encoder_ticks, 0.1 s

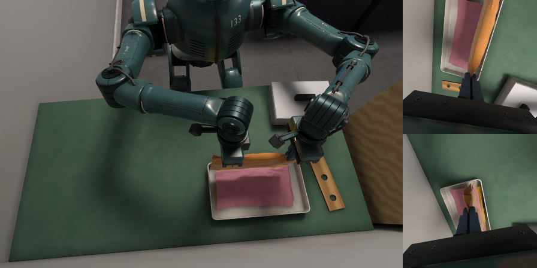R joints 111 15 -89 75 -82 98 -23, 529 -49 195, 18 -2 -98, -98 13 -18, 2. L joints 104 25 -79 75 91 -102 -46, 553 128 193, 17 -2 -99, -98 11 -17, 2. Torso joints 250. Base. Camera 663 -138 798, -34 5 -94, 18 98 -1
3307,2224,1040,2898,1113,3159,1785,2,3231,2335,1144,2901,3086,887,1527,2,250,0,0,2048

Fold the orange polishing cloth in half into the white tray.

3307,2227,1041,2900,1113,3158,1785,0,3231,2332,1143,2900,3086,886,1529,0,250,1,4,2062
